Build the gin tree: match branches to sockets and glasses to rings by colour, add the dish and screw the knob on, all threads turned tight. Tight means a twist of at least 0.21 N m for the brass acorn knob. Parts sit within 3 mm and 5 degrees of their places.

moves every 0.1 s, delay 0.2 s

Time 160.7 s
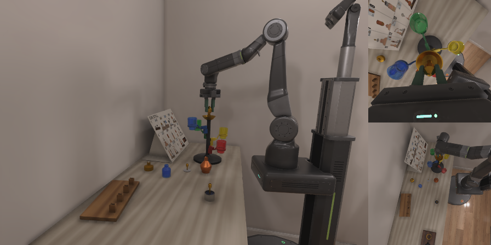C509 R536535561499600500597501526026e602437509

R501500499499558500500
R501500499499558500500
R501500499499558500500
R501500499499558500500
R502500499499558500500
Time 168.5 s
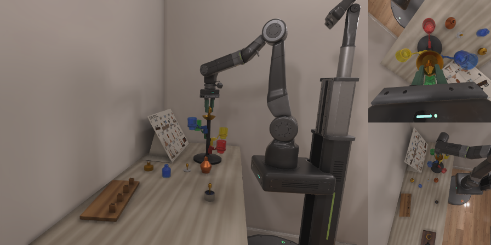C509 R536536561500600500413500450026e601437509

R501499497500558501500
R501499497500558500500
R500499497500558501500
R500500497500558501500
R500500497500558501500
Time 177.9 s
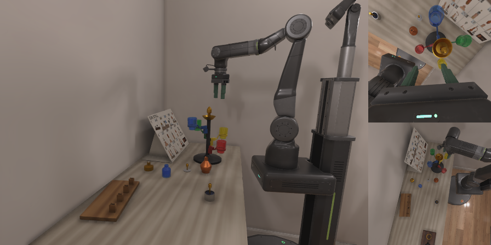C509 R548515552500600500459500591060e621435499

done
